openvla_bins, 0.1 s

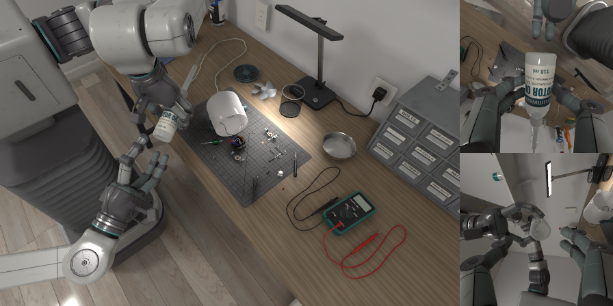R -166 -4 586, 40 -87 30, 12 37 92, 77, tips 0 -48 146, 12 47 147, -12 47 147. L -128 -79 617, 11 39 91, -93 -28 23, 36, tips 0 30 145, 12 -23 146, -12 -23 146. Camera 801, -3 -57 -82

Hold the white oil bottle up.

127 127 128 129 127 125 157 128 128 128 128 128 128 128 128 128 126 128 127 128 128 129 43 128 128 128 128 128 128 128 128 128
